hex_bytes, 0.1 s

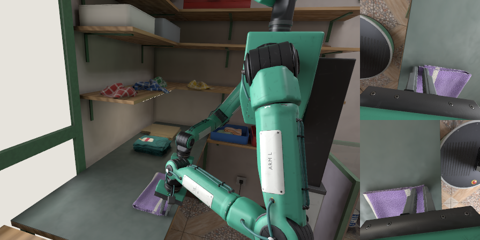R 29 570 902, -7 100 0, 97 7 -23, 14. L -32 571 659, -22 97 9, -95 -23 21, 12. Base. Camera 1387, 1 28 96, 100 -5 0

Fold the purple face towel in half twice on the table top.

8077F18018197FA7FDE9E80780C8057857E57FDEDC800800800
